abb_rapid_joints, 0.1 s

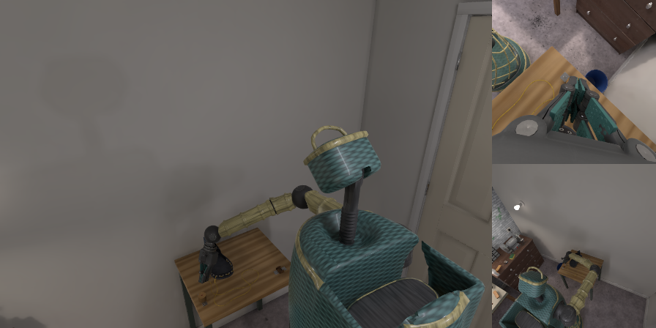R joints 80 4 74 80 104 54 127, 659 303 126, -23 38 -90, 85 52 0, 1. Torso joints 795. Camera -470 522 1313, 82 -35 -45, -42 -91 -5
MoveAbsJ [80.3,4.0,74.2,79.8,104.4,54.4,127.0], vmax, fine, tool0;
g_MoveTo 1.3;
Set_torso [794.5];

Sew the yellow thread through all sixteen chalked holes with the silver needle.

MoveAbsJ [81.7,2.5,72.2,79.6,102.7,55.1,129.6], vmax, fine, tool0;
g_MoveTo 0.0;
